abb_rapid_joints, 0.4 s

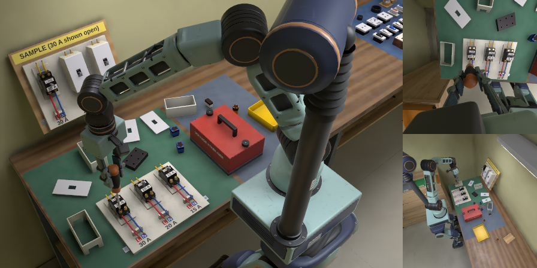R joints -64 23 -13 100 6 58 30, 318 388 1017, 0 -1 -100, 33 -95 1, 32. Torso joints 365. Base. Camera -399 664 1920, 55 -44 -71, -62 -79 1
MoveAbsJ [-63.8,23.3,-12.9,100.0,5.7,57.6,29.8], vmax, fine, tool0;
g_MoveTo 31.8;
Set_torso [364.8];
Set_base [0.0,0.0,0.0];

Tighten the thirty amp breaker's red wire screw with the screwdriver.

MoveAbsJ [-71.5,25.0,-22.6,99.2,10.8,58.0,80.5], vmax, fine, tool0;
g_MoveTo 0.0;
